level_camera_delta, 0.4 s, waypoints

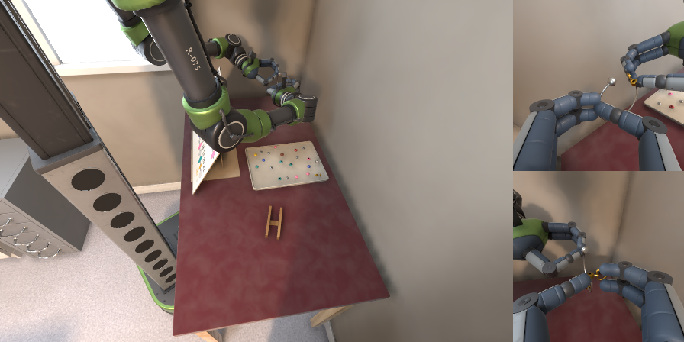R 125 502 872, 12 14 98, 98 -19 -9, 10, tips 0 -18 128, 12 10 131, -12 8 131. L 102 501 935, 97 14 -20, -24 47 -85, 0, tips 0 3 129, 12 -6 132, -12 -7 132. Base. Camera 732, 2 77 64, 100 -2 0

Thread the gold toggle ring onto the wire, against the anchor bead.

R502509499500500500490t500502499i500497498m500498499 L500500500t500496498i500504498m500504498 B500500500
